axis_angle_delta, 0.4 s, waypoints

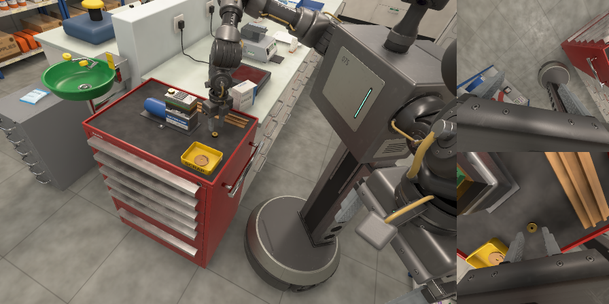R 491 -167 942, 0 0 -100, -88 -48 0, 37. L 421 478 1255, 0 0 -100, 0 -100 0, 110. Camera 664 564 1576, -22 -66 -72, -97 21 10

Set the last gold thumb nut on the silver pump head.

right position: 0.1 0.2 -3.6; rotation: 0.02 -0.09 -1.00 0.6
left position: 0.0 0.0 0.0
